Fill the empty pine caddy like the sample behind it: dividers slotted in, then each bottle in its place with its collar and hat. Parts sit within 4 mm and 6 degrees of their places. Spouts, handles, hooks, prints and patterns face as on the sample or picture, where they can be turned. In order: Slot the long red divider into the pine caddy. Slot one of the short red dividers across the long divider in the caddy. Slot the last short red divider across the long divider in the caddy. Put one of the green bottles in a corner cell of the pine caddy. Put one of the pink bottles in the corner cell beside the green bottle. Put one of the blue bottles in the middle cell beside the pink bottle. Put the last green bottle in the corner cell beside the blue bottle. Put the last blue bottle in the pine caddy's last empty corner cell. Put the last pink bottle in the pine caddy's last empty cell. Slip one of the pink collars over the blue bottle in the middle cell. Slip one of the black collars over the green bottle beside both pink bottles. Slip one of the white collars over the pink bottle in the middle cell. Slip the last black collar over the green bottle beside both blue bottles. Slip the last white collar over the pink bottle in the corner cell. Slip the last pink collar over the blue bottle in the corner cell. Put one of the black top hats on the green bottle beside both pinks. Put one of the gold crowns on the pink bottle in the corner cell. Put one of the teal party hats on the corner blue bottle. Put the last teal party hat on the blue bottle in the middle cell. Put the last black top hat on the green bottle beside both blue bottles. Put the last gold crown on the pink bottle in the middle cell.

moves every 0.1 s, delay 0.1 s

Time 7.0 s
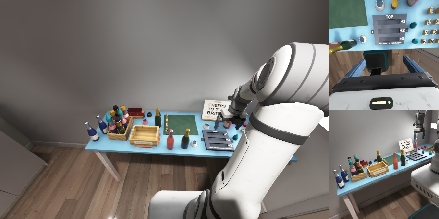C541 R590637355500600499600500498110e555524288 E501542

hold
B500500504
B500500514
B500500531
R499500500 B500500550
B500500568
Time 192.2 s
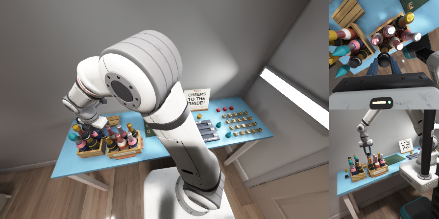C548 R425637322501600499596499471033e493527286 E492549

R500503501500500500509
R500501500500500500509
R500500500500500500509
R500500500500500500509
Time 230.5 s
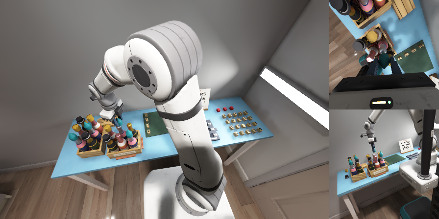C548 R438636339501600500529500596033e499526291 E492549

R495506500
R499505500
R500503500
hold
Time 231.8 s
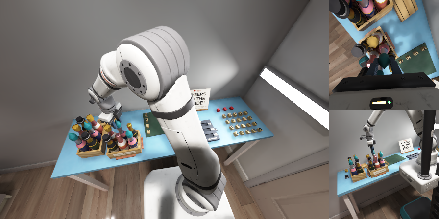C548 R437641339500600500529500596033e497527293 E492549

R500505500
R500505500
R500506500
R500506500
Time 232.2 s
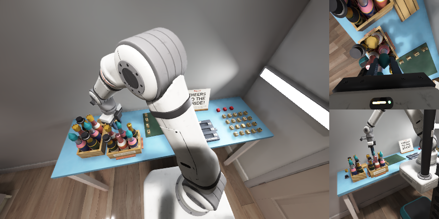C548 R437643339500600500529500596033e496528294 E492549

R500506500
R500505499
R500505499
R500504500
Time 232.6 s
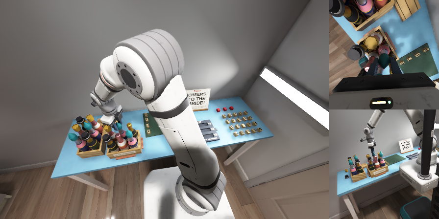C548 R437645339500600500529500596033e495528294 E492549

hold
R500500500
hold
hold
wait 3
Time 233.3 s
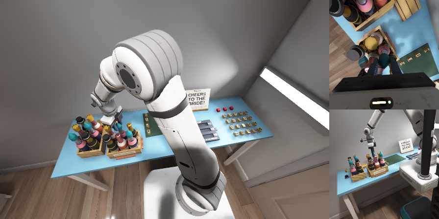C548 R437646339500600500529500596033e494529295 E492549

R500500500500500500510
hold
hold
hold
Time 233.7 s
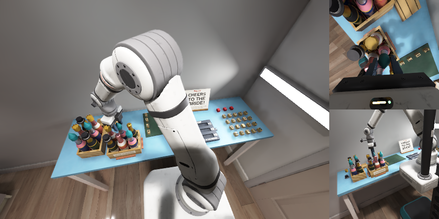C548 R437646339500600500529500596043e494529295 E492549

hold
hold
R500491500
R501481500
R501469500
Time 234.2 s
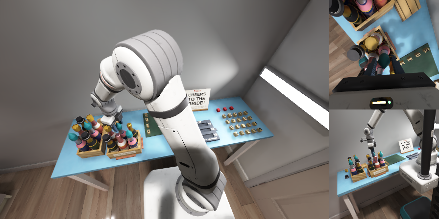C548 R437644339500600500529500596043e496528293 E492549

R500463500
R499466500
R500475499
R500487500
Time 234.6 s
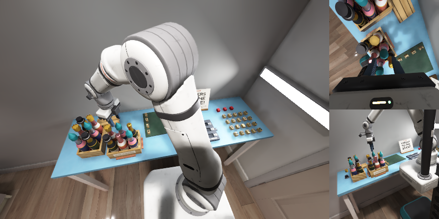C548 R437631339500600500529500596043e501525290 E492549

hold
hold
hold
hold
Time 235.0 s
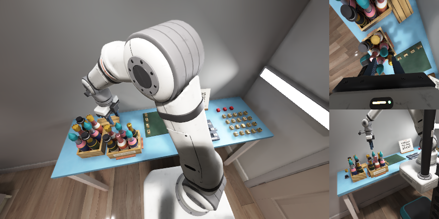C548 R437629339500600500529500596043e501524289 E492549

B498500503
B494500511
B487500525
R500499498 B479499543
R499499497 B471499559
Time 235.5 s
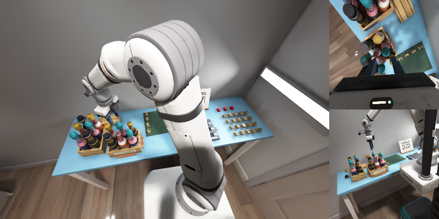C548 R437629339500600500529500596043e501524287 E492549

B465499573
B461499589
R500500498 B458498602
B456497613
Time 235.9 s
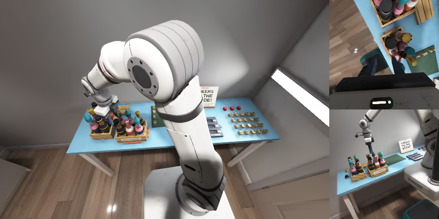C548 R437628339500600500529500596043e501524286 E492549

R499500499500499500500 B454497621
B456497624
B457496627
B459494625
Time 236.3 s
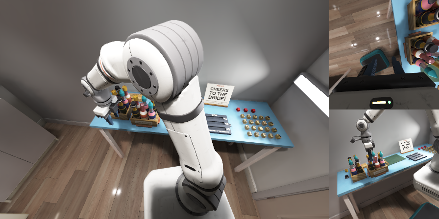C548 R436629338500600500528500596043e501524286 E492549

R502498498 B463496613
B467496601
R499502502 B471493582
R505497500 B478495564
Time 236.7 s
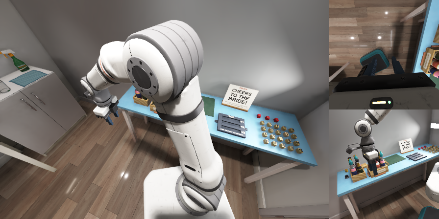C548 R437629338501600500528500596043e501524287 E492549

R500501503 B488495546
R499503503499501499500
R504498501 B501493514
R501500502 B508493517
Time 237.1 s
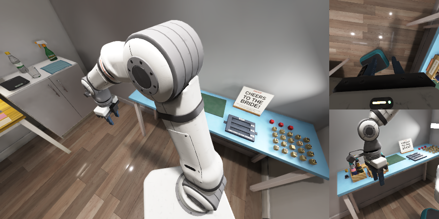C548 R437628339501600500529500596043e500524290 E492549

B516493524
B523494534
B531495546
R498501500 B537496560
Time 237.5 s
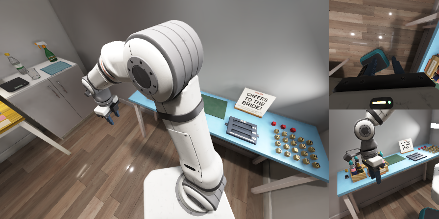C548 R437628339501600500529500596043e500524291 E492549

B544498571
B548500580
B553502585
R499500500 B555504586
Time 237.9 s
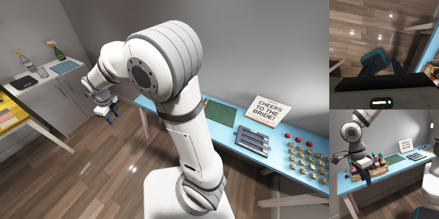C548 R437629339501600499529500596043e500525291 E492549

B558506586
B559507584
B558508579
B556509573
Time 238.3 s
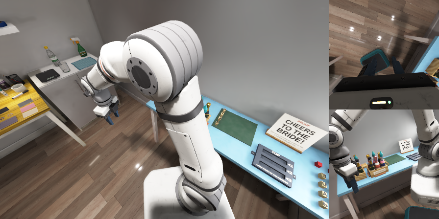C548 R436628339501600499529500596043e500524292 E492549

B551510566
B547512554
B541512541
R501500500 B535513526
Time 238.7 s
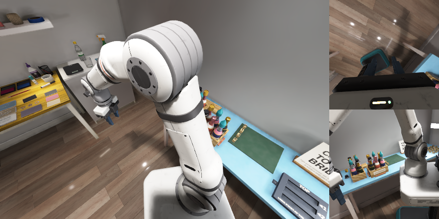C548 R436629338501600499529500596043e500524291 E492549

R501500501 B528514515
R502500501 B521514506
B513515499
hold
